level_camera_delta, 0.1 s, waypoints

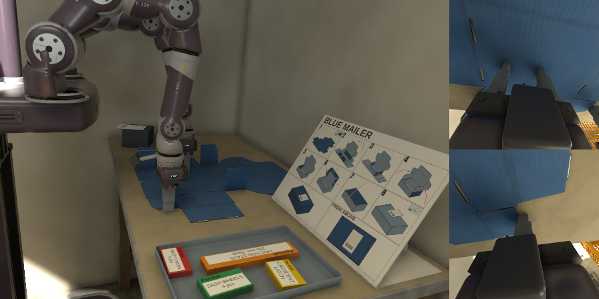R -119 421 827, 0 100 0, 37 0 -93, 0. L -115 420 1093, 0 100 0, 37 0 -93, 58. Base. Camera 1235, 2 29 96, 100 -8 0

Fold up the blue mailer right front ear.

R499499504500500500500 L500508500500500500501 B501500500
